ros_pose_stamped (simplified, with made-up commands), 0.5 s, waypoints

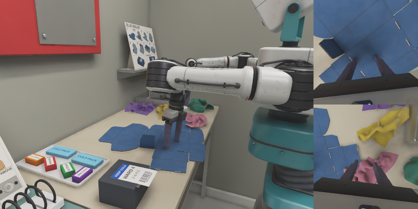R 553 -329 91, 8 5 -100, 1 -100 -5, 59. L 451 14 16, 7 -1 -100, -12 -99 0, 70. Base. Camera 74 784 429, 50 -83 -27, -85 -52 3
right_pose: {position: {x: 0.5528, y: -0.3291, z: 0.0906}, orientation: {x: -0.999, y: -0.004, z: -0.041, w: 0.025}}
right_gripper: {position: 0.0593}
left_pose: {position: {x: 0.4515, y: 0.0139, z: 0.0155}, orientation: {x: 0.998, y: -0.060, z: 0.037, w: 0.002}}
left_gripper: {position: 0.0703}
base: {forward: 0.0000, left: 0.0000, turn_left: 0.000}

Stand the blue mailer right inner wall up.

right_pose: {position: {x: 0.5784, y: -0.2732, z: 0.0624}, orientation: {x: -0.996, y: -0.069, z: -0.038, w: 0.052}}
left_pose: {position: {x: 0.4514, y: 0.0140, z: 0.0048}, orientation: {x: 0.997, y: -0.061, z: 0.038, w: 0.003}}
left_gripper: {position: 0.0704}
base: {forward: -0.0006, left: 0.0000, turn_left: 0.000}
